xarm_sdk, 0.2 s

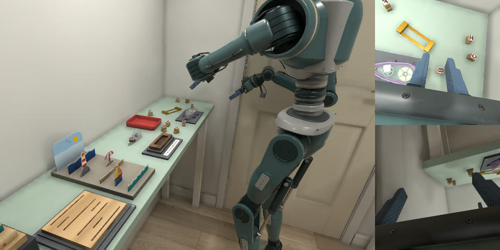R 389 -142 100, 72 18 -68, -29 96 -5, 110. L 542 40 141, 59 29 -76, 44 -90 0, 28. Base. Camera -246 915 438, 62 -67 -41, -71 -70 5
right.set_servo_cartesian([389.3, -142.4, 100.1, -176.2, 47.4, -160.6])
right.set_gripper_position(850)
left.set_servo_cartesian([541.7, 39.6, 140.8, -179.9, -40.9, 25.7])
left.set_gripper_position(215)
base.move(0.0, 0.0, 0.0)

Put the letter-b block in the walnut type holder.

right.set_servo_cartesian([389.5, -142.3, 100.5, -176.2, 47.5, -160.6])
left.set_servo_cartesian([545.9, 24.2, 101.0, -179.8, -39.4, 31.1])
